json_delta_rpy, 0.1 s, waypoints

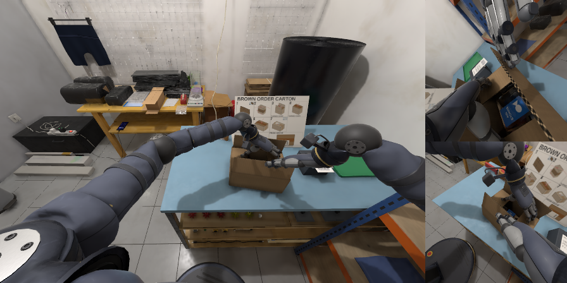R 421 -125 986, -49 11 -87, 79 47 -39, 29, tips 56 104 74, 27 144 97, 6 151 105, -17 143 100, -40 122 85. L 602 -57 890, 4 0 -100, -15 99 -1, 96, tips 13 31 111, 21 -124 112, 2 -125 113, -13 -125 109, -29 -121 89. Base. Head 17 43. Camera 127 24 1399, 70 22 -68, 30 -96 0

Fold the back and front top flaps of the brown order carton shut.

{"right": {"position": {"x": 21.7, "y": -2.2, "z": -27.8}, "rotation": {"roll": -0.2, "pitch": 0.0, "yaw": -0.3}, "grip": 0.31, "thumb": {"thumb_x": -0.1, "thumb_y": 0.2, "thumb_z": 0.5}, "index": {"index_x": 0.3, "index_y": -1.2, "index_z": 1.3}, "middle": {"middle_x": -0.8, "middle_y": 2.4, "middle_z": -2.7}, "ring": {"ring_x": -0.7, "ring_y": 2.0, "ring_z": -2.2}, "little": {"little_x": 0.3, "little_y": 0.0, "little_z": 0.4}}, "left": {"position": {"x": 1.1, "y": 2.0, "z": -5.8}, "rotation": {"roll": 0.5, "pitch": 0.4, "yaw": -0.2}, "thumb": {"thumb_x": 0.5, "thumb_y": -1.8, "thumb_z": 1.1}, "index": {"index_x": 0.2, "index_y": -1.1, "index_z": -0.2}, "middle": {"middle_x": 0.0, "middle_y": 4.1, "middle_z": 2.5}, "ring": {"ring_x": 0.0, "ring_y": -0.1, "ring_z": -0.2}, "little": {"little_x": 0.1, "little_y": -0.3, "little_z": 0.3}}, "base": {"forward": 0.1, "left": 0.0, "turn_left": 0.0}, "head": {"pan": -0.1, "tilt": 0.0}}
